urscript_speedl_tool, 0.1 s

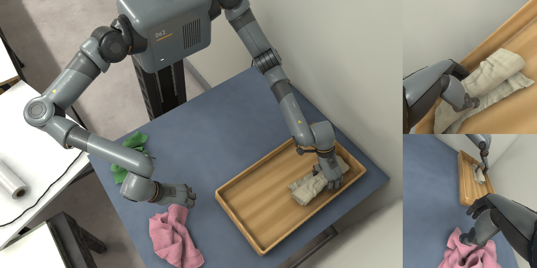R -95 1019 336, 0 100 1, 99 -1 12, 50, tips 17 14 124, 27 80 125, 6 80 124, -16 81 121. L 440 1109 435, -1 100 1, -53 -1 85, 43, tips 17 -18 124, 26 -78 125, 6 -77 125, -15 -76 121. Base. Camera 1938, -1 87 50, 100 1 0

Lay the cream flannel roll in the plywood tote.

speedl(in_tool([0.000, 0.000, 0.000, 0.00, 0.00, 0.00]), a=5) # right
rq_move(122) # right
set_thumb([0.000, 0.000, 0.000]) # right
set_index([0.000, 0.000, 0.000]) # right
set_middle([0.000, 0.000, 0.000]) # right
set_ring([0.000, 0.000, 0.000]) # right
speedl(in_tool([0.001, 0.003, 0.015, 0.00, 0.00, 0.00]), a=5) # left
rq_move(179) # left
set_thumb([0.000, 0.000, 0.000]) # left
set_index([0.000, 0.000, 0.000]) # left
set_middle([0.000, 0.000, 0.000]) # left
set_ring([0.000, 0.000, 0.000]) # left
set_base([0.000, 0.000, 0.00])
